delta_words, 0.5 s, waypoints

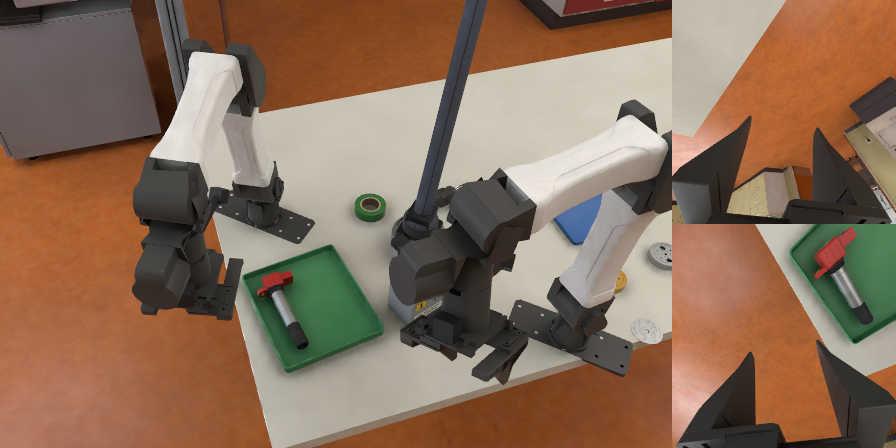R -196 769 594, -2 100 5, 100 2 -7, 75. L 195 737 439, 3 92 -39, 73 -28 -62, 75. Camera 895, 0 73 69, 100 -1 0

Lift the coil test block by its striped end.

R right 58 down 9 away 54 tipnear 1 ccw 19 L right 30 down 10 away 90 tipnear 18 cw 14 tipleft 22
